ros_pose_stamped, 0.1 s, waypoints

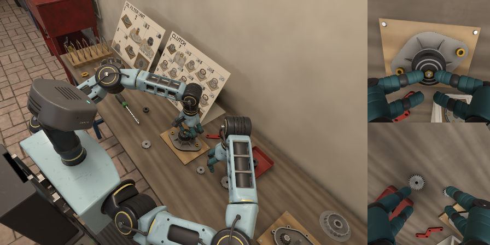R 396 -318 140, 0 0 -100, -55 84 0, 55, tips 18 -36 131, 19 35 131, -19 35 131, -19 -35 131. L 477 -92 64, 0 0 -100, 13 99 1, 13, tips 19 15 109, 19 -15 109, -19 -14 109, -19 15 109. Base. Camera -21 -451 850, 51 40 -76, 66 -75 5
right_pose: {position: {x: 0.3955, y: -0.3179, z: 0.1404}, orientation: {x: -0.286, y: 0.958, z: -0.002, w: 0.001}}
right_gripper: {position: 0.0546}
right_thumb: {thumb_x: 0.0185, thumb_y: -0.0355, thumb_z: 0.1307}
right_index: {index_x: 0.0186, index_y: 0.0353, index_z: 0.1311}
right_middle: {middle_x: -0.0186, middle_y: 0.0354, middle_z: 0.1312}
right_ring: {ring_x: -0.0186, ring_y: -0.0353, ring_z: 0.1313}
left_pose: {position: {x: 0.4775, y: -0.0920, z: 0.0640}, orientation: {x: 0.064, y: 0.998, z: 0.002, w: 0.000}}
left_gripper: {position: 0.0131}
left_thumb: {thumb_x: 0.0186, thumb_y: 0.0148, thumb_z: 0.1091}
left_index: {index_x: 0.0186, index_y: -0.0145, index_z: 0.1088}
left_middle: {middle_x: -0.0186, middle_y: -0.0145, middle_z: 0.1090}
left_ring: {ring_x: -0.0186, ring_y: 0.0145, ring_z: 0.1087}
base: {forward: 0.0000, left: 0.0000, turn_left: 0.000}

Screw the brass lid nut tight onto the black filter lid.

right_pose: {position: {x: 0.3955, y: -0.3177, z: 0.1403}, orientation: {x: -0.286, y: 0.958, z: -0.002, w: 0.001}}
right_thumb: {thumb_x: 0.0184, thumb_y: -0.0356, thumb_z: 0.1307}
right_index: {index_x: 0.0186, index_y: 0.0350, index_z: 0.1311}
right_middle: {middle_x: -0.0186, middle_y: 0.0360, middle_z: 0.1311}
right_ring: {ring_x: -0.0186, ring_y: -0.0355, ring_z: 0.1313}
left_pose: {position: {x: 0.4777, y: -0.0917, z: 0.0638}, orientation: {x: 0.071, y: 0.998, z: 0.001, w: 0.000}}
left_gripper: {position: 0.0076}
left_thumb: {thumb_x: 0.0185, thumb_y: 0.0098, thumb_z: 0.1091}
left_index: {index_x: 0.0186, index_y: -0.0095, index_z: 0.1088}
left_middle: {middle_x: -0.0186, middle_y: -0.0095, middle_z: 0.1090}
left_ring: {ring_x: -0.0186, ring_y: 0.0095, ring_z: 0.1087}
base: {forward: 0.0002, left: 0.0001, turn_left: 0.000}
